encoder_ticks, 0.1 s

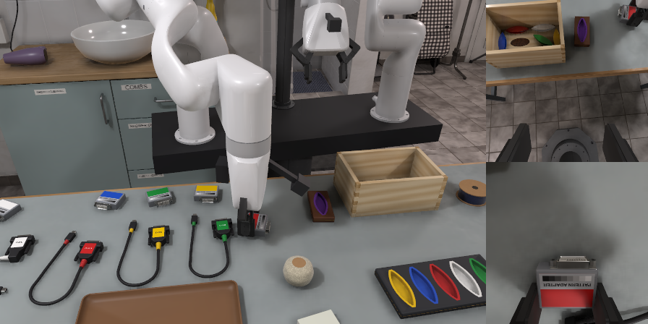R joints -40 35 54 106 -34 57 -40, 606 -275 27, 0 0 -100, 93 -37 0, 49. L joints 15 -22 42 135 -14 40 57, 350 -39 196, 52 -9 -85, -18 -98 0, 68. Camera 1184 -397 515, -83 16 -53, 20 98 -1
1589,2446,2659,3254,1663,2691,1587,49,2222,1803,2520,3581,1886,2504,2691,68

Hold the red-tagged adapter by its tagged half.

1577,2419,2678,3274,1682,2695,1680,40,2222,1802,2519,3582,1887,2504,2691,68
